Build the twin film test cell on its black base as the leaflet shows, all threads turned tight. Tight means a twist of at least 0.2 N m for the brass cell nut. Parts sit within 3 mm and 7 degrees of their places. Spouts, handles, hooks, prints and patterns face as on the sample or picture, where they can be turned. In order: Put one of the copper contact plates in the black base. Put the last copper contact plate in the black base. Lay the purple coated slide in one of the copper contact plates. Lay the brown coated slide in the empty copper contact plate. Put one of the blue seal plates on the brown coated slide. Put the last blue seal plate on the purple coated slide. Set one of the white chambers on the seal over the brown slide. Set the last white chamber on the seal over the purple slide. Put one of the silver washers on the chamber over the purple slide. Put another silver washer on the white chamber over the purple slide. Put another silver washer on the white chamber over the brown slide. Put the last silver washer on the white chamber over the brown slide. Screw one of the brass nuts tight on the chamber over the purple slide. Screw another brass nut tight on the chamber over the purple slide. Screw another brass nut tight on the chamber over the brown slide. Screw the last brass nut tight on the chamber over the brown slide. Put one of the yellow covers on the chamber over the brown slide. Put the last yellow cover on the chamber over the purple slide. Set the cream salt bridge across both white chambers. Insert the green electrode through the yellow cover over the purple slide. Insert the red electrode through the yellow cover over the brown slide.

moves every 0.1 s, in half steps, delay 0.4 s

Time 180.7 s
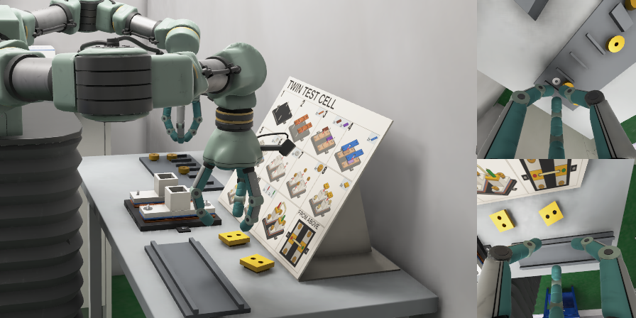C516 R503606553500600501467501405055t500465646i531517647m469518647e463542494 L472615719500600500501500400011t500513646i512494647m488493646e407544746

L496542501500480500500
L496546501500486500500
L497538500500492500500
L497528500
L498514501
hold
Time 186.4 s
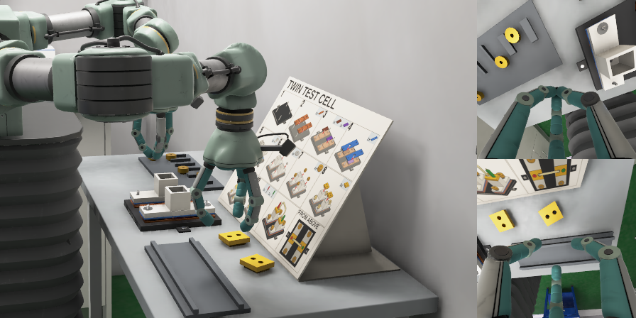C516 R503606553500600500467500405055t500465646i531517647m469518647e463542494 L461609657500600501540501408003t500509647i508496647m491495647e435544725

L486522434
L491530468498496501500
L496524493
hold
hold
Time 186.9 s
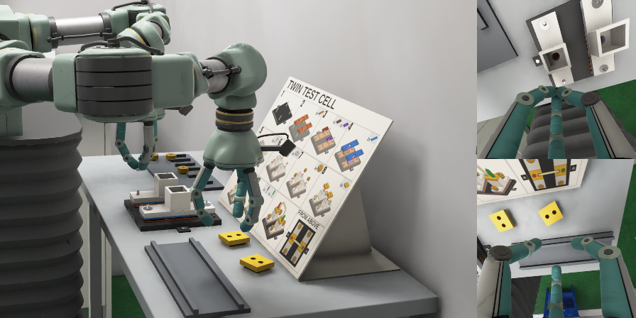C516 R503607553500600501467501405055t500465646i531517647m469518647e464542495 L457608631500600501550500414003t500509647i508496647m491495647e450546702

hold
L497498500
hold
L498502501
L497508503
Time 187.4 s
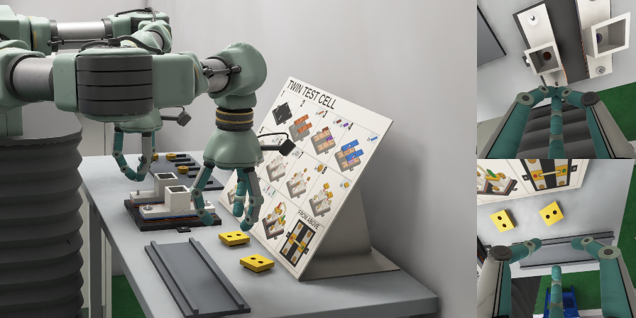C516 R503606553500600500468500405055t500465646i531517647m469518647e464542495 L456612628500600500551500414003t500509647i508496647m491495647e452550698

L497512503
L498512501500500497500
L498510501
L498510501
L498510501
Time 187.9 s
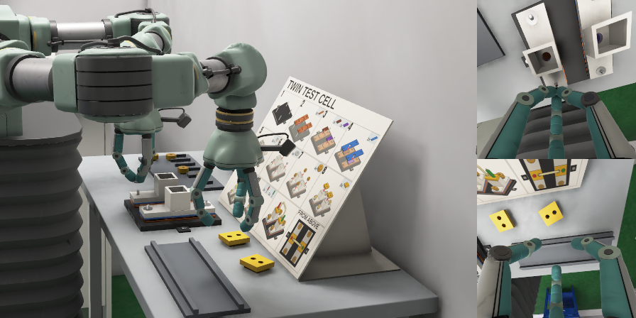C516 R503606553500600501467501405055t500465646i531517647m469518647e464542495 L456614628499600500551500414003t500509647i508496647m491495647e452551698

L498510501
L498508501
L497508500
L497506500
hold
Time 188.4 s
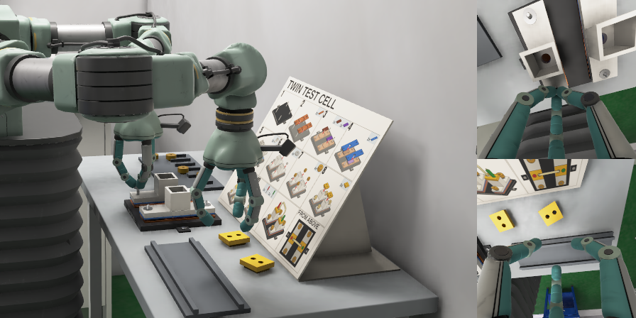C516 R503606553500600501467501405055t500465646i531517647m469518647e464542495 L457616628501600500551500414003t500509647i508496647m491495647e452552698

L498502501
hold
hold
Li494504496
Lt500497498i495503497m505503497
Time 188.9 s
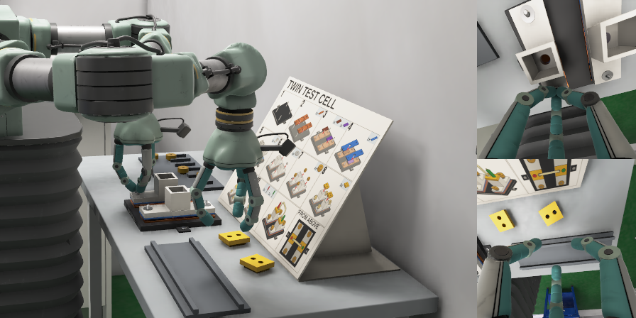C516 R503606553500600501467501405055t500465646i531517647m469518647e464542495 L456618628501600500551500414003t500508647i508495647m491495647e452553698

Lt500501499i500500498m501501498
Lt500505500i504498499m497499499
Lt500506501i505497500m496498500
Lt500506501i506497501
Li503498501
L496494501t500501500
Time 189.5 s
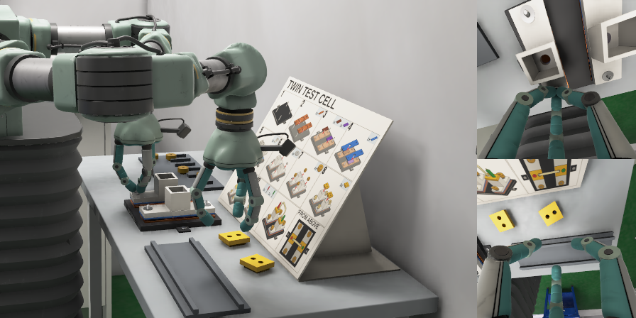C516 R503606553500600501467501405055t500465646i531517647m469518647e464542495 L457618628501600500551500414003t500509646i508495646m491494646e452554698

L496488501
L496478501
L498468501
L498464501
L498468501
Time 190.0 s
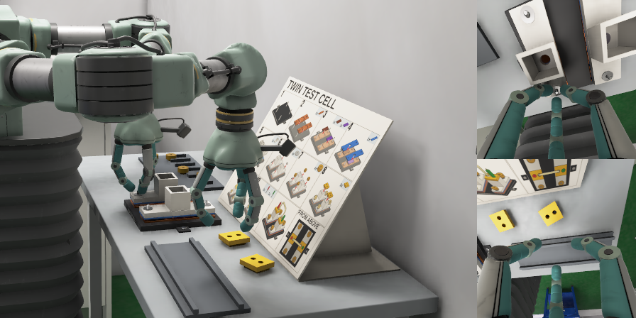C516 R503606553500600501467501405055t500465646i531517647m469518647e464542495 L457618628501600500551500414014t500515647i513492647m487493647e452553698

L496478501
L496488501
hold
hold
L498494501
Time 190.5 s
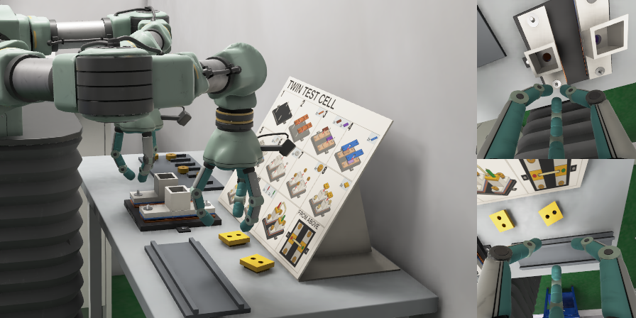C516 R503606553500600501467501405055t500465646i531517647m469518647e464542495 L457611628501600500551500414014t500515647i513492647m487493647e452549698

L498480507t500508500i507496500m493496500
L497466518500498500500
L496468551e478488548
L496482585500498500500
L497498613500496500500
L496506625i501500500m499499500
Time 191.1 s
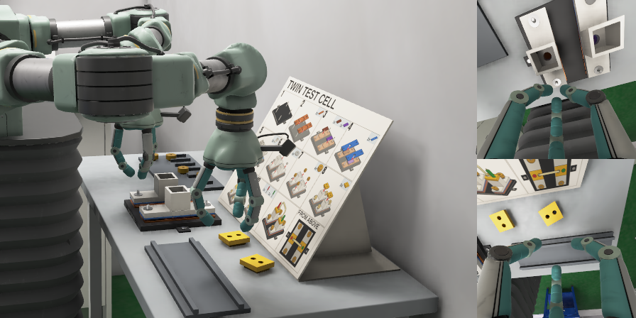C516 R503607553500600501467501405055t500465646i531517647m469518647e464542495 L457610628501600500551500414016t500516647i514492647m486492647e452547698

L495510627500496500500
L497512626500496500500
L497512626501496502500
L497512626501496502500
L497512626500496500500
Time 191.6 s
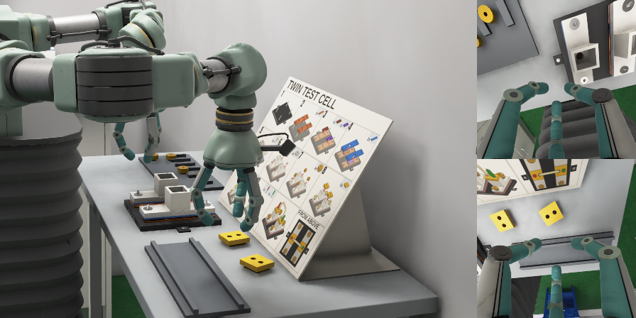C516 R503606553500600501467501405055t500465646i531517647m469518647e464542495 L456607648501600500553500415030t500523647i520488647m480489647e442545716

L495512627500496500500
L495512627502496499500
L497512626502496499500
L497512620502496499500
L497510610501496502500
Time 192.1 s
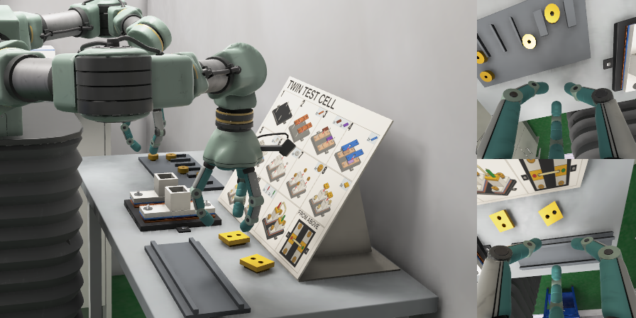C516 R503606553500600501467501405055t500465646i531517647m469518647e463542494 L456610677500600500556500417031t500523647i520488647m480488647e421546738

L496508588
L498504562
L499502533
hold
hold
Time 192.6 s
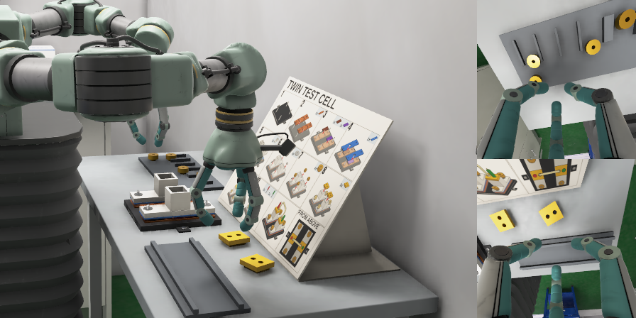C516 R503606553500600501467501405055t500465646i531517647m469518647e463542494 L456613706500600500559500419031t500523647i520488647m480488647e401547749

hold
L494514500500496497500
L493532501500492497500
L491546502
L496546501
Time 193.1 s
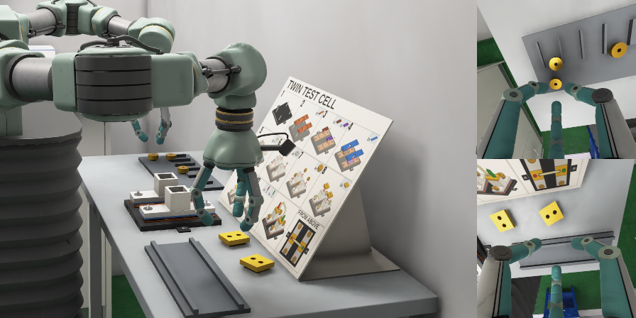C516 R503606553500600500467500405055t500465646i531517647m469518647e464542494 L456614714499600500559501419031t500523647i520488647m480488647e397547751

L497538500
L497526500
L497512500
L497504500
hold
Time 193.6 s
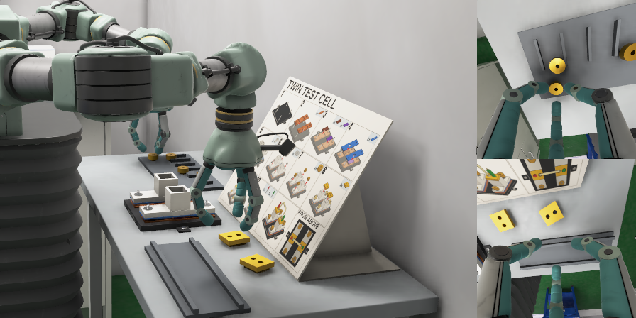C516 R503606553500600500467500405055t500465646i531517647m469518647e464542494 L455621714500600500562500421031t500523647i520488647m480488647e396551751

hold
Lt500494500i495503500m504503500
hold
Lt500494500i495503500m504503500
Lt500494500m505502500
Lt500496498i495503497m504502498
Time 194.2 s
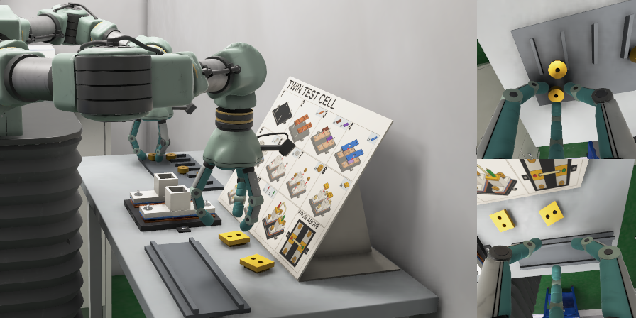C516 R503606553500600500467500405055t500465646i531517647m469518647e464542494 L455625714500600500562500421031t500523647i520488647m480488647e396553751

Lt500492496i489506494m510506495
Lt500489493i484510490m514509491
Lt500491496i487507494m512507494
Lt500491496i488507494
hold
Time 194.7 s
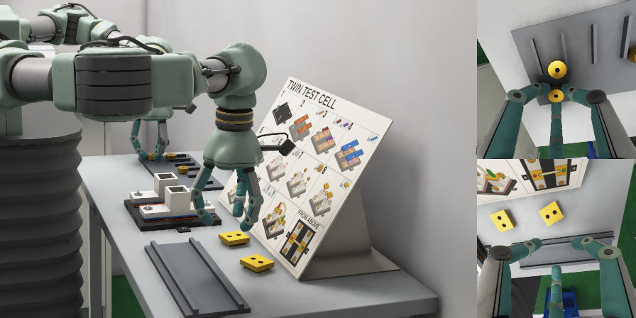C516 R503606553500600500467500405055t500465646i531517647m469518647e464542494 L455625714500600500562500421021t500517647i517490647m483490647e396553751

hold
L497478500
L500458494500498500500
L511442470500488500500
L521442438500478500500
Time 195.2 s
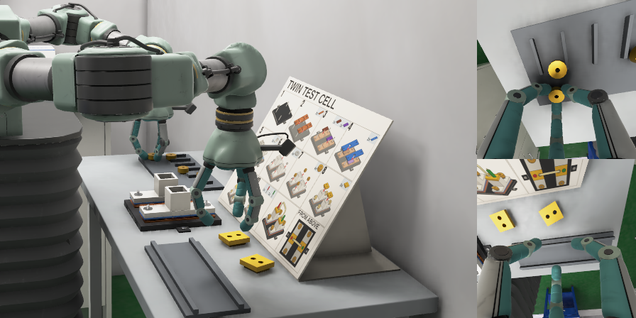C516 R503606553500600500467500405055t500465646i531517647m469518647e464542494 L455625714500600500562500421020t500517647i516491646m484491646e396553751

L532456407500468500500
L539470388500460500500
L542482380500456500500
L543484377500456500500
L541486378500456500500
